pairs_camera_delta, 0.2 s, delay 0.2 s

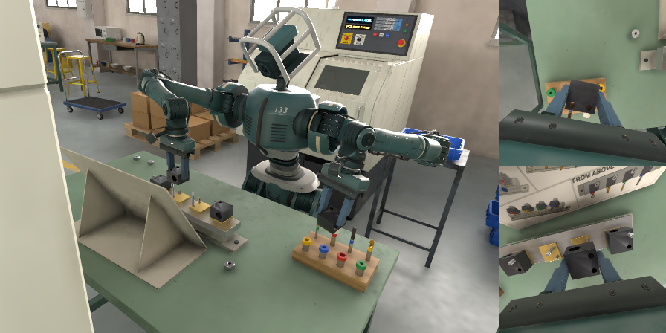R -229 19 1076, -6 91 41, -81 -29 51, 50. L 206 123 849, -24 93 28, -61 -36 71, 50. Base. Camera 631, 6 -91 -41

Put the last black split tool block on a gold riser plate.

R: position x=+0 y=+6 z=+2 rotation rx=+0.7 ry=+1.0 rz=-3.3 grip=-12 | L: position x=+0 y=-2 z=+0 rotation rx=-0.1 ry=+0.0 rz=+0.0 grip=-12 | base forward=+0 left=+0 turn_left=+0.0
